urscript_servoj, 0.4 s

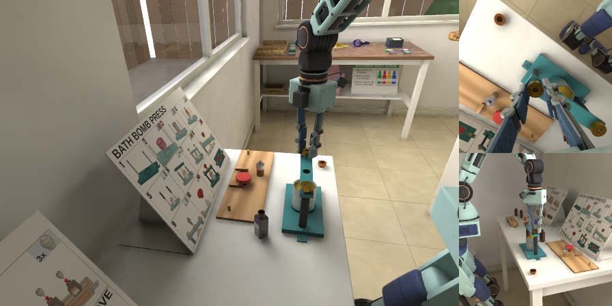R joints -6 26 -53 117 26 50 69, 354 -257 151, -1 -1 -100, -77 64 0, 26. Torso joints 362. Base. Camera 387 431 533, 22 -83 -50, -97 -23 -5
servoj([-0.1074, 0.4467, -0.9176, 2.0414, 0.4464, 0.8685, 1.2074])
rq_move(207)
set_torso([0.362])
set_base([0.000, 0.000, 0.0000])

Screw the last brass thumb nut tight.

servoj([-0.2431, 0.5648, -1.1263, 2.0362, 0.6284, 0.9476, 1.9440])
rq_move(255)
set_torso([0.361])
